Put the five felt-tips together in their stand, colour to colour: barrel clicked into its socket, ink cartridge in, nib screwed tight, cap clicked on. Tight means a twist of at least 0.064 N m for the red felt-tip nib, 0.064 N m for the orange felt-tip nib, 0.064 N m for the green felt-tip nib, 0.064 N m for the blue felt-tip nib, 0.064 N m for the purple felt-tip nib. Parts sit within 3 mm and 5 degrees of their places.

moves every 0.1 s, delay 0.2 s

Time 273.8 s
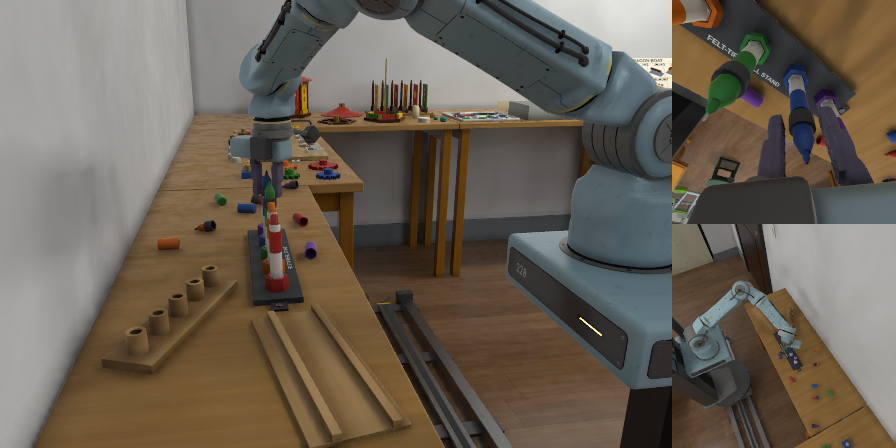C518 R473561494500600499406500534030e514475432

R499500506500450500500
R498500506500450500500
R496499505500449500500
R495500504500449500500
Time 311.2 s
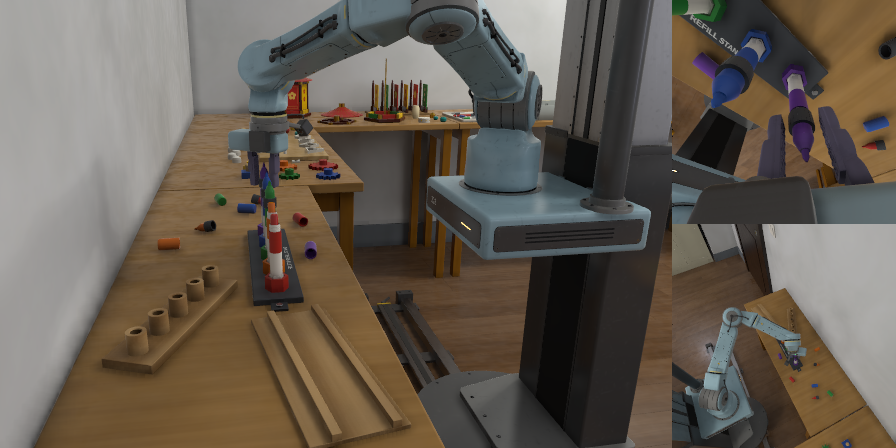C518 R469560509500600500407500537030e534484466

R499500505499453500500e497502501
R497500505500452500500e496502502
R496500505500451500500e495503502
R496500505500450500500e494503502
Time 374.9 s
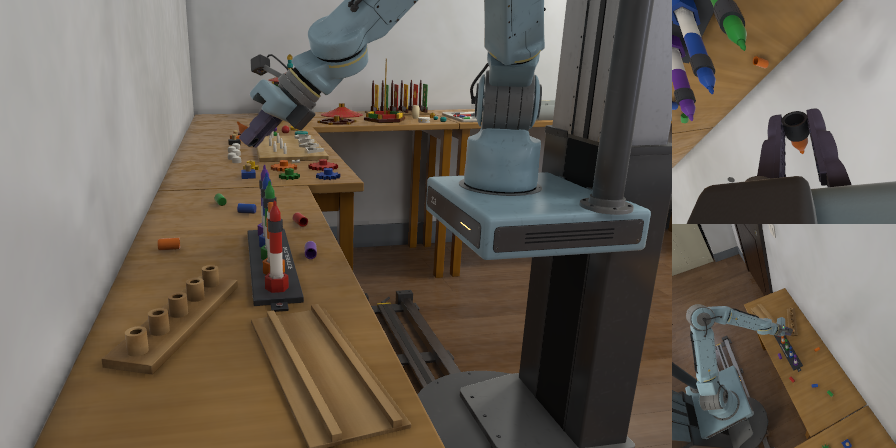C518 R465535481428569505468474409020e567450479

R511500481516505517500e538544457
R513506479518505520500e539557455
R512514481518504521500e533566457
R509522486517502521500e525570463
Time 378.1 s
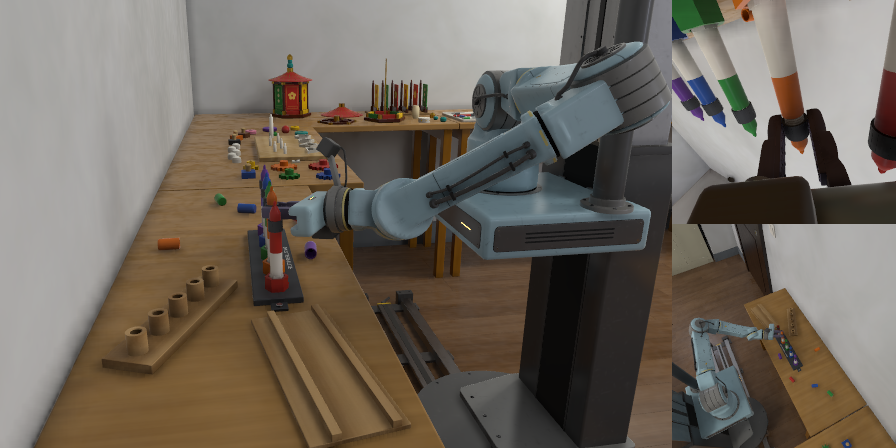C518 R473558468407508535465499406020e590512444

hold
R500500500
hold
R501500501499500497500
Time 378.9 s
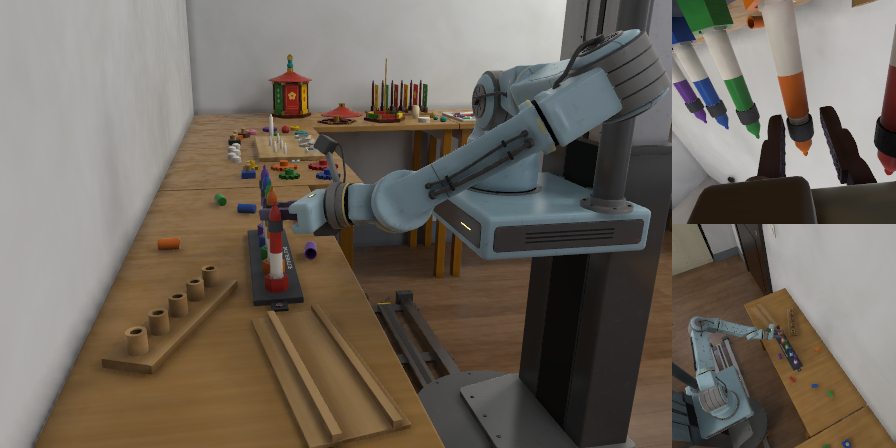C518 R473559469408517534465500406031e590508444

R500501500491498474500e471440523
R500501499492493474500
R498499499494486474500
R499501499495483475500
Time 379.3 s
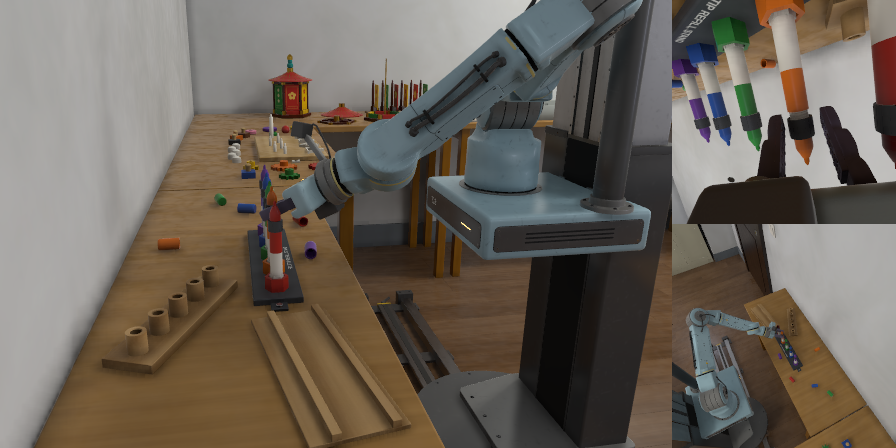C518 R473559469419552528468500405031e580485451

R499501500496486481500
R499500500498489487500
R500500499499491489500
R499499500500492489500
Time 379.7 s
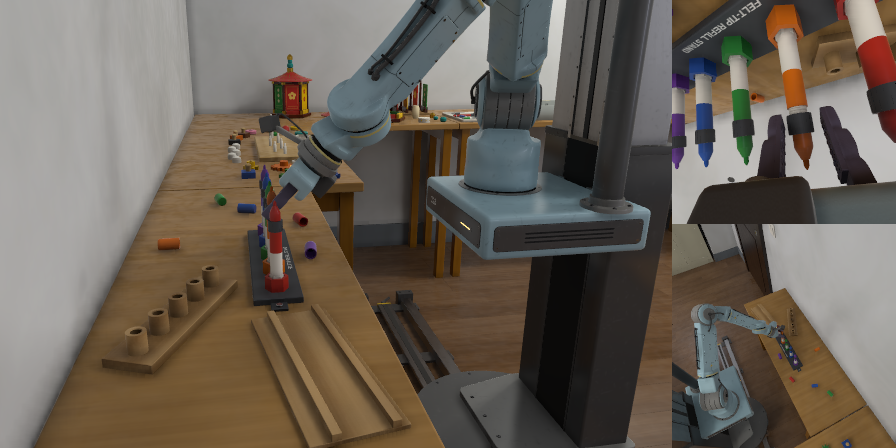C518 R473560468436576507490501401031e563462467

R499499500500492489500
R499500500500492490500
R500500500500491490500
R500500500501491489500
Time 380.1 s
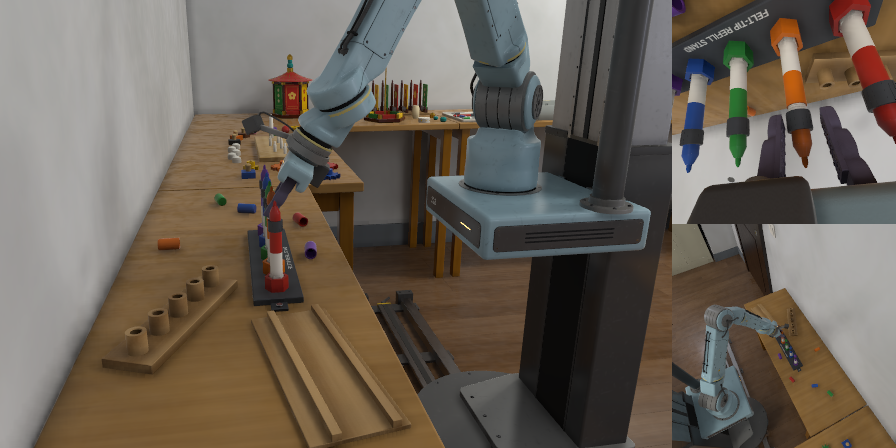C518 R473560468448586500502501400031e544451488

R499500500501491489500
R499501500502490488500
R500500499502490488500
R500500500502491489500
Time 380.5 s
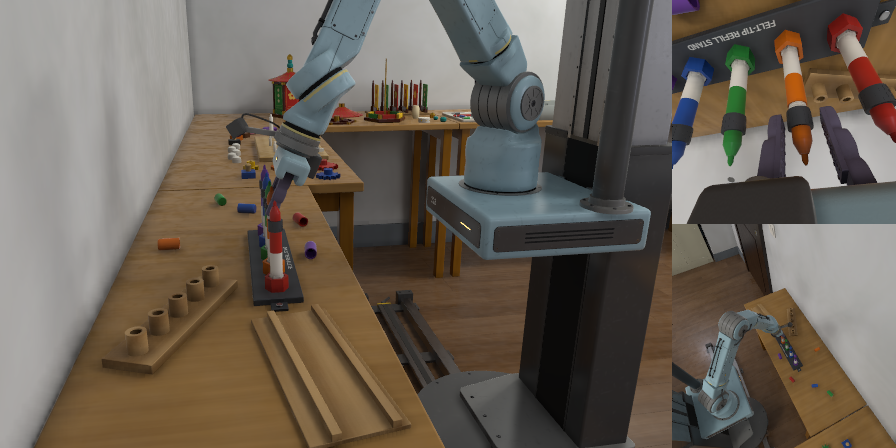C518 R472560468463593495516501401031e530449505

R500501500503489488500
R500500499505486484500
R499500499506485483500
R500500499505488486500
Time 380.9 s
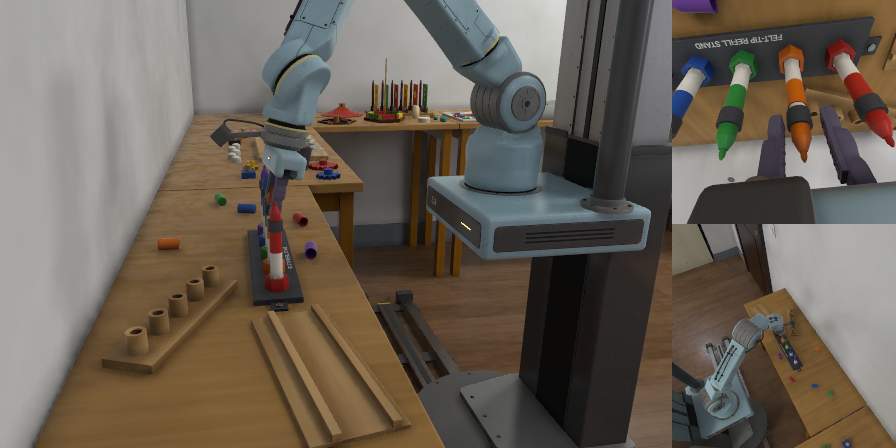C518 R472559468485599495534501406031e515455519

R500501500504492491500
hold
R500500500501499499500
hold
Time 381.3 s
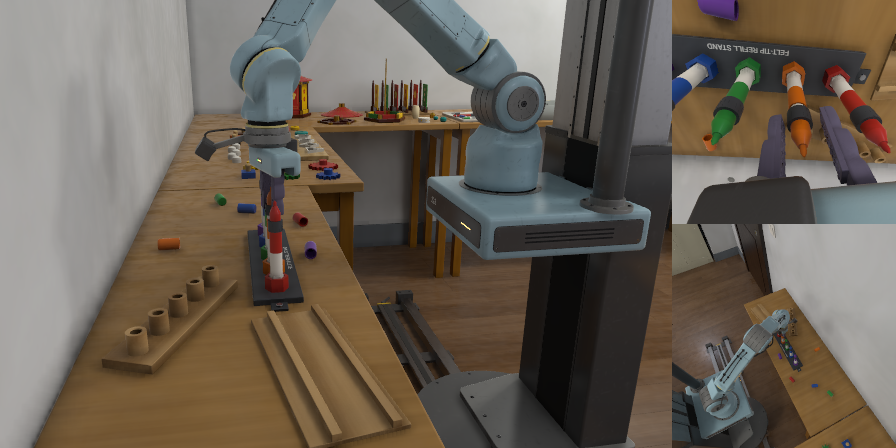C518 R472560468500600500546500411031e510460521

hold
R501502498
R501504497500500501469
R501503498
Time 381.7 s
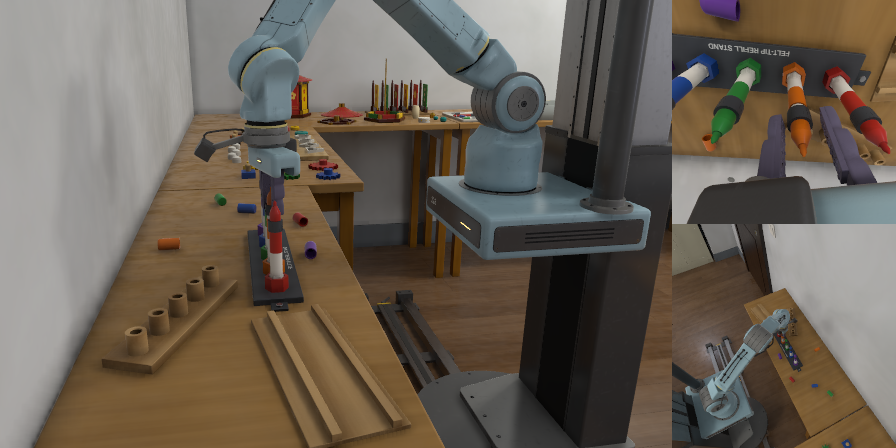C518 R472560467500600500546500411031e510460521

hold
hold
hold
hold
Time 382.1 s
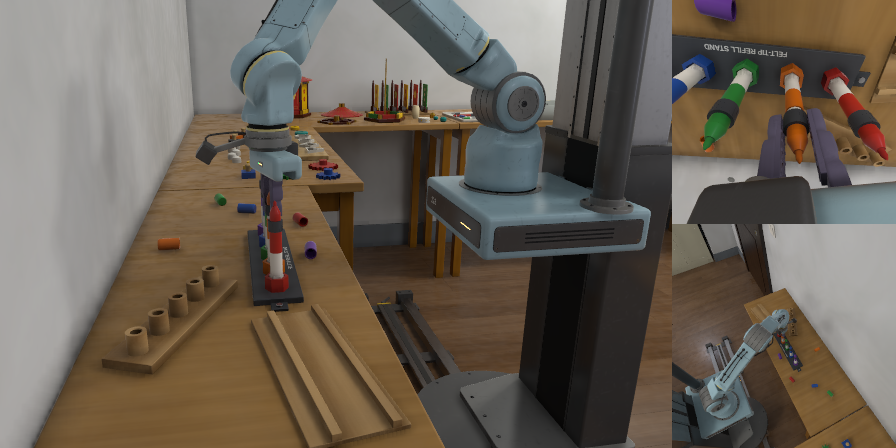C518 R473561467499600500546500411020e510460520

R500500500500502500500
R501500500500513500500
R502500500500526500500
R503500500500540500500
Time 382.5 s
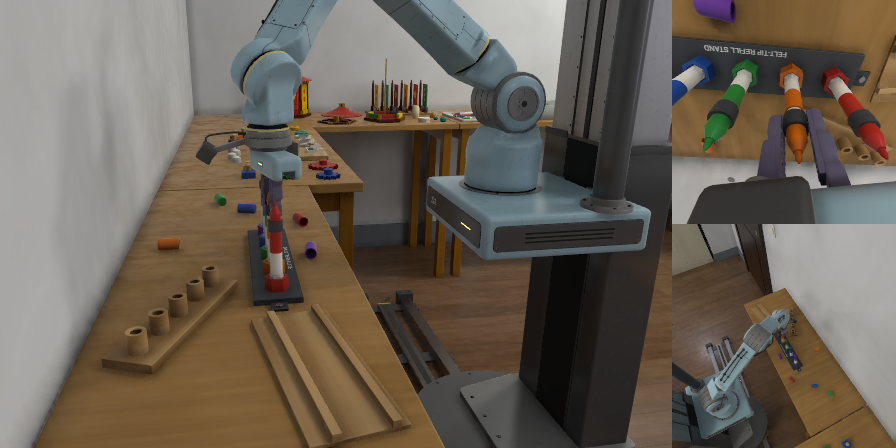C518 R473561467500600500543500410019e510460520

R504500500500550500500
R505500499499554500500
R505501498499555500500
R504501497500555500500
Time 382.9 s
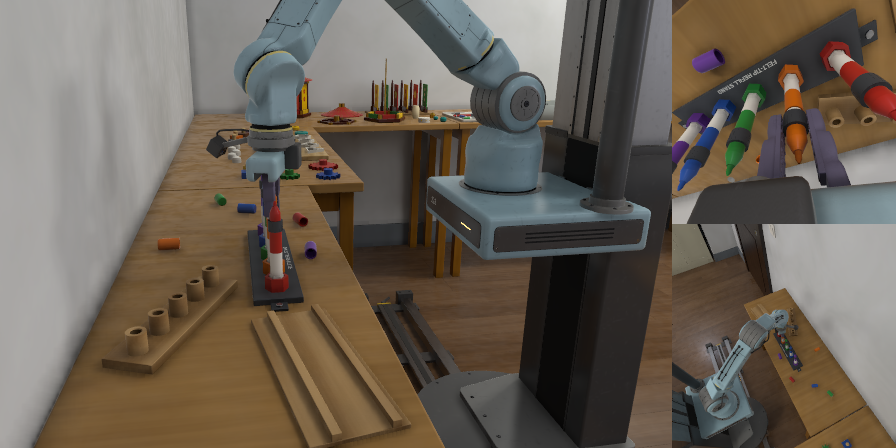C518 R474561467500600500469500405019e514457515

R504501496500556500500
R503501496500557500500
R503501496500557500500
R502501495500556500500
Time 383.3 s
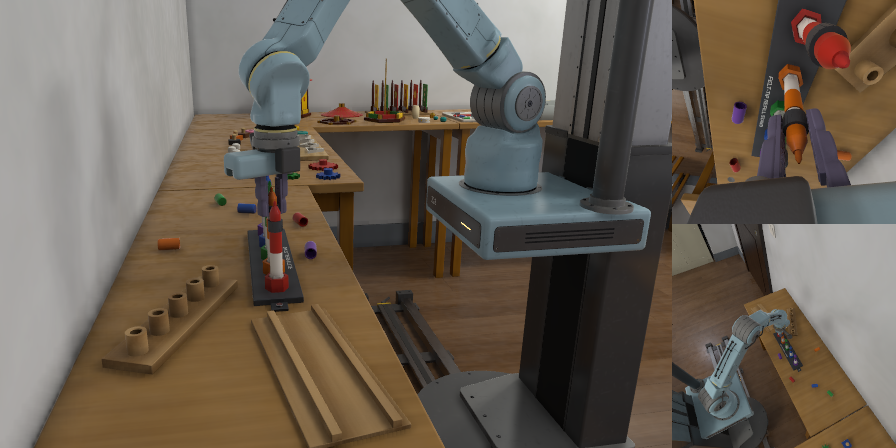C518 R476561466500600500414500450019e519456510

R501501495500556500500
R500501495500556500500
R499501495500556499500e512503479
R498501496500555499500e512505479
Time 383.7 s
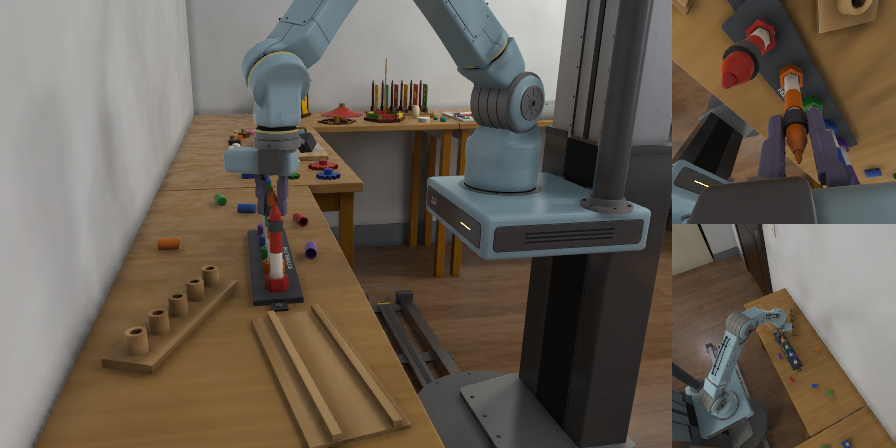C518 R476561464499600500406499533019e524455502

R497502497500555500500
R497502498500555499500
R496502498499555499500
R496502499500555499500
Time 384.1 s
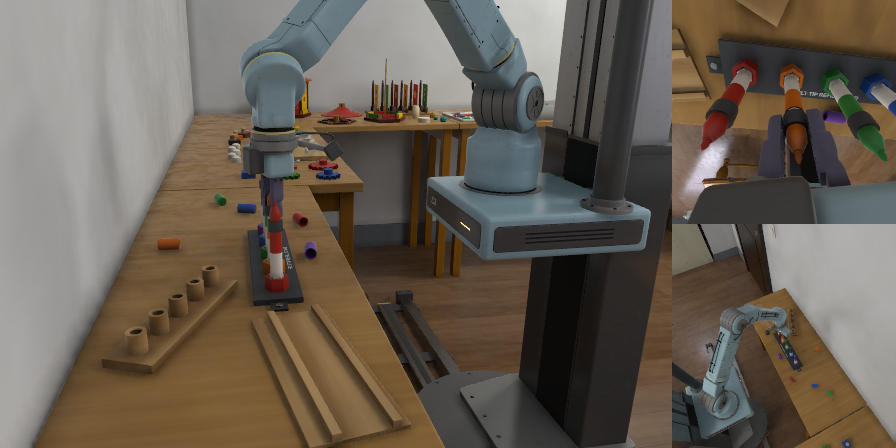C518 R474560462499600500472500596019e530457491

R496502500500556499500
R496502502500556500500
R497502503500556500500
R498503503500556499500
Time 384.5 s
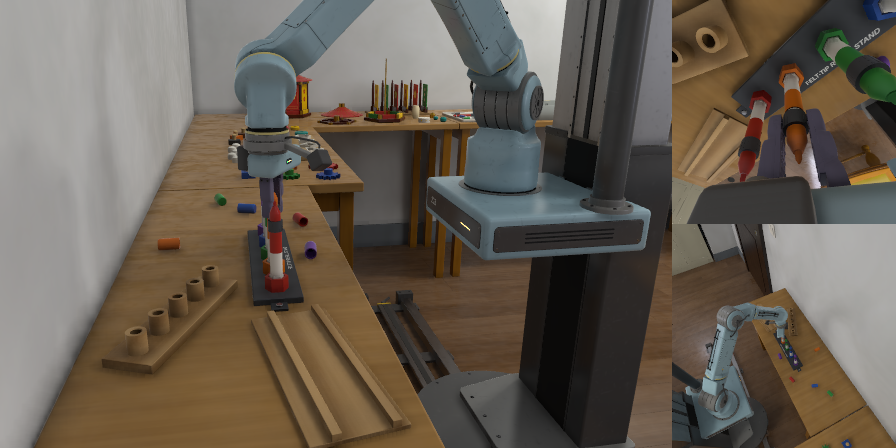C518 R472560462499600500544500590019e534460486

R498503504500557499500e510513480
R499503505500556499500e511513480
R501503505500556499500e511514481
R502503505500555499500
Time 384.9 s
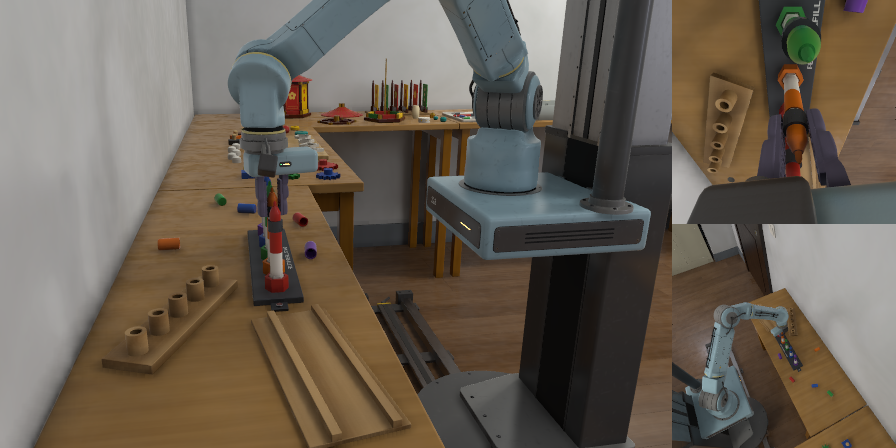C518 R471560464499600500599501516019e539465475

R503503505500557499500
R504504505500556499500
R504504504500556499500
R505504503500555499500
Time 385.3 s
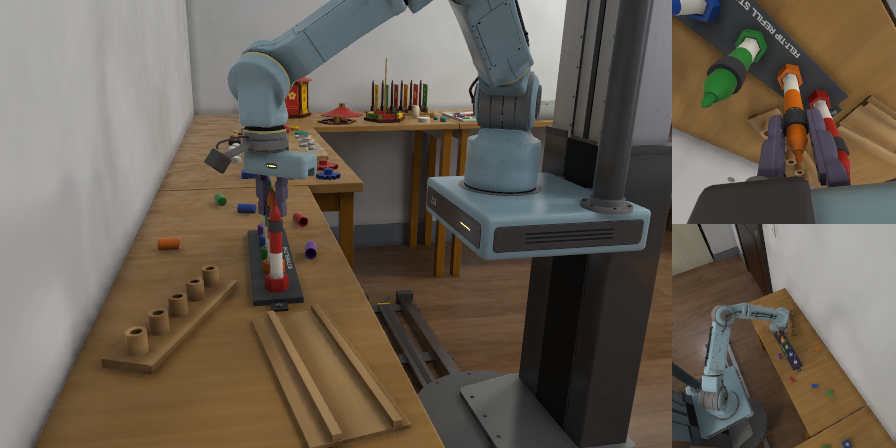C518 R471560466499600500583501445019e543470470

R506504502500557498500
R506504501500556498500
R506504501500552499500
R505504500500537499500
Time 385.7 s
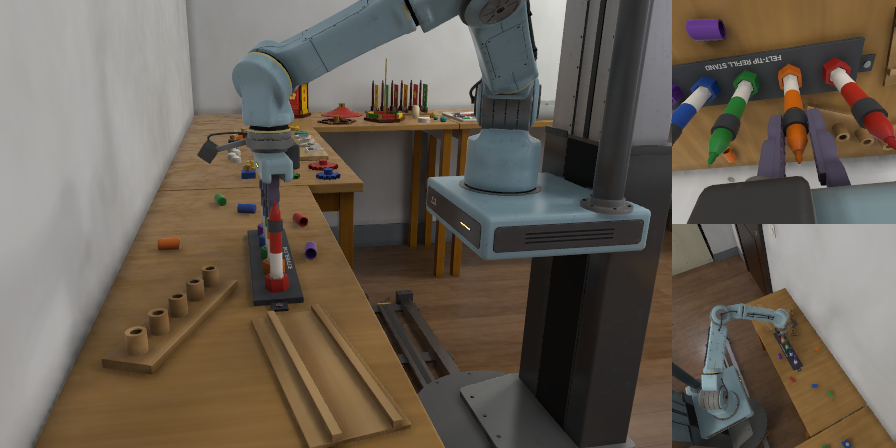C518 R473560467499600500514500401019e549478462

R504504500500521499510
R502504500500509499500
R501504500501503499500
hold
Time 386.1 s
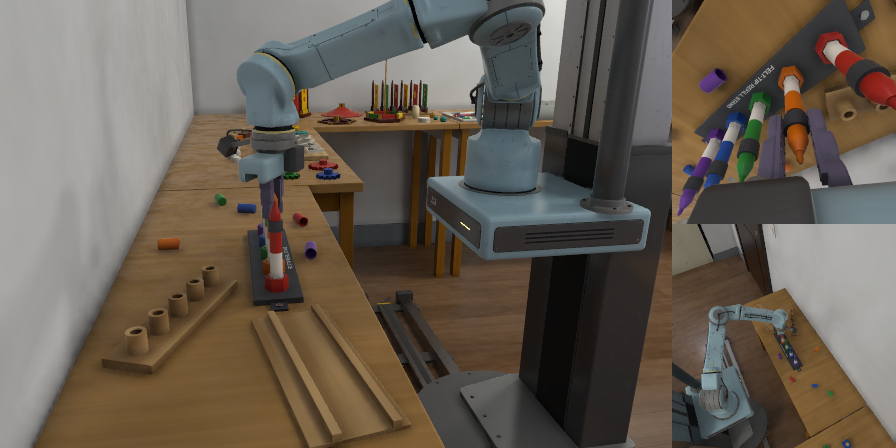C518 R475561467499600500466499406029e553485456

R500500501500497499500
R499500503499485499500
R498499505500471500500
R496499503500458500500e491483512
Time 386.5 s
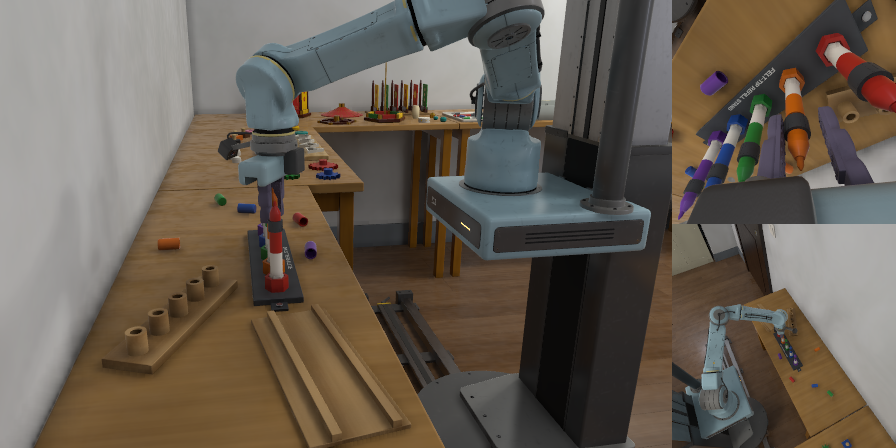C518 R474561467500600500474500403030e552484457

R494499500500449500500e488482515
R493500498499444500500e486480518
R494500497499442500500
R494499495500443500500
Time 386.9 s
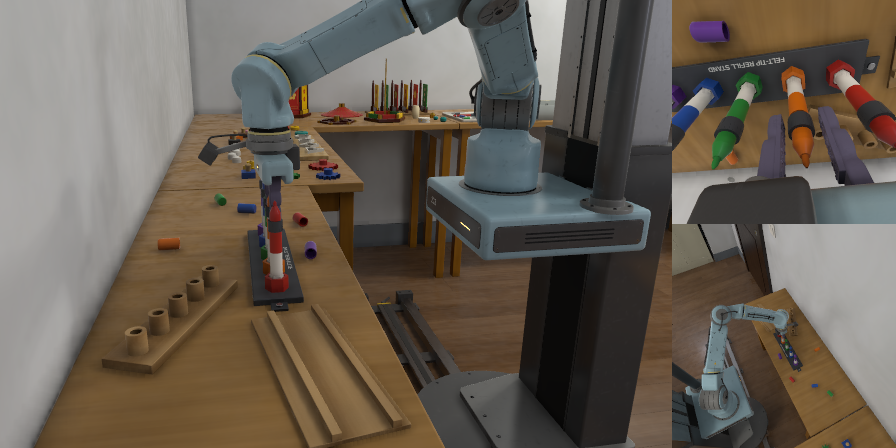C518 R472561468500600500535501406030e548478462

R495499494500444500500
R497500494500444500500
R499500494500444500500
R501500493500443500500
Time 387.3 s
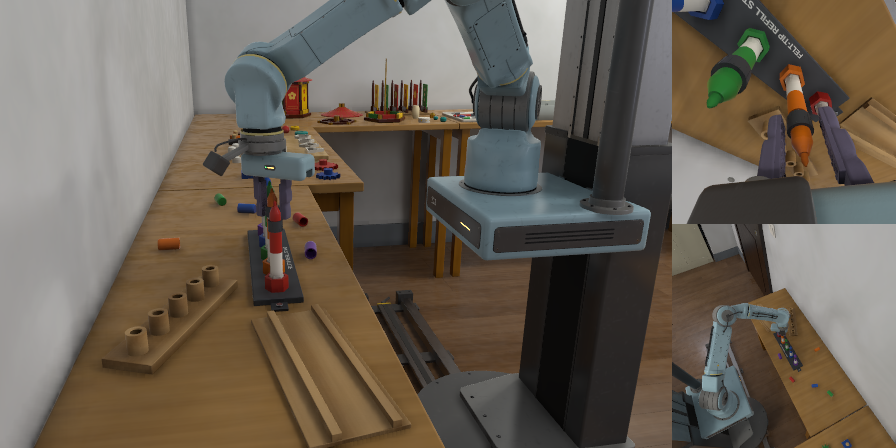C518 R470561466500600500594500465030e542470470

R501499493500444500500
R503499494500444500500
R504500494500444500500
R505500496500444500500
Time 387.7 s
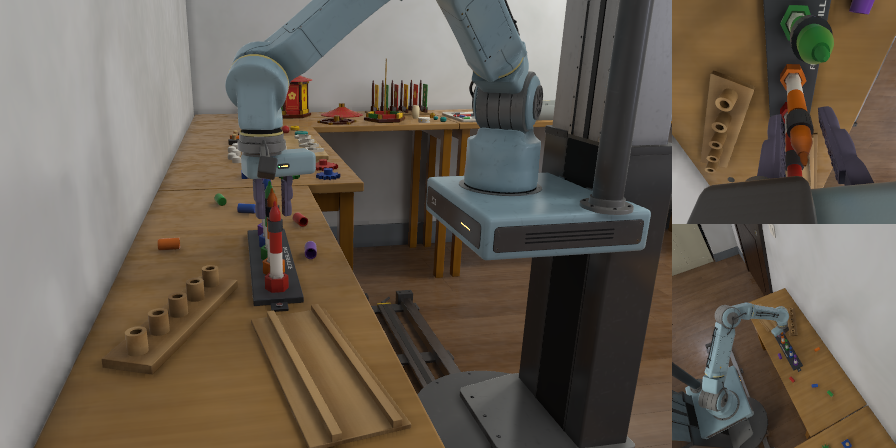C518 R471561463499600500587501549030e537464478

R506500497500443500500
R507500498500443500500
R507499499500448500500
R504500500500468500500
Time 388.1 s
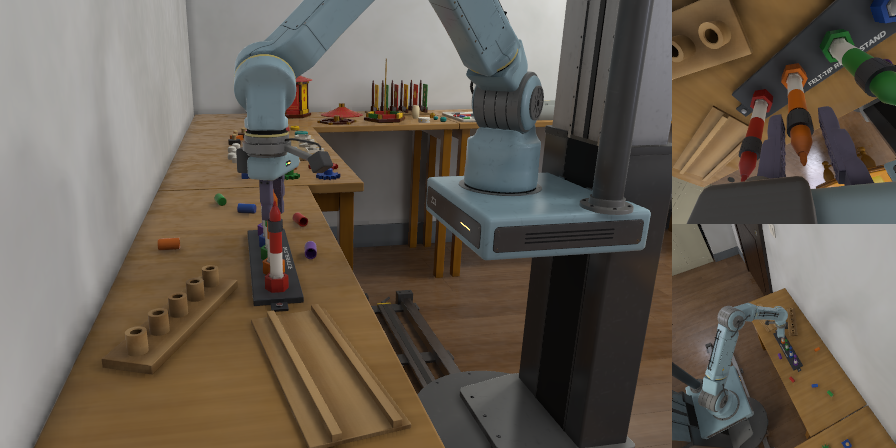C518 R473561461499600500519500598030e533460486

hold
hold
hold
R503499502500476500500
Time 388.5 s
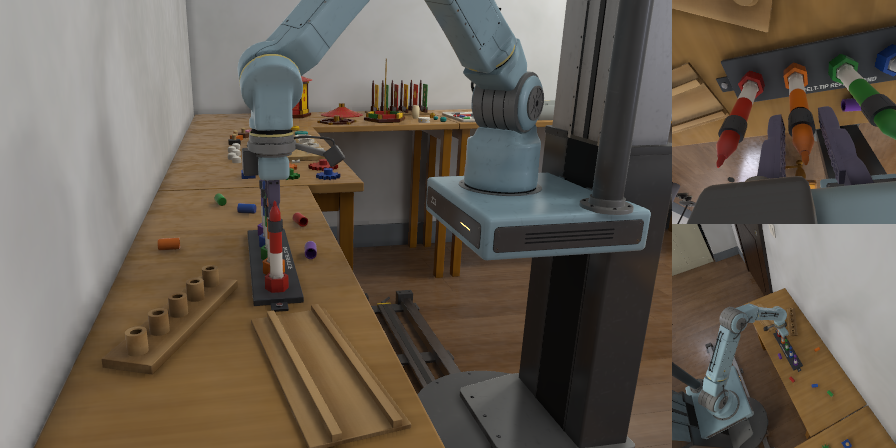C518 R474561461500600500480500598030e530458491

R505500503501452500500e494495513
R505499505500444500500e492495515
R505500505500443500500e490495518
R503500506500444500500
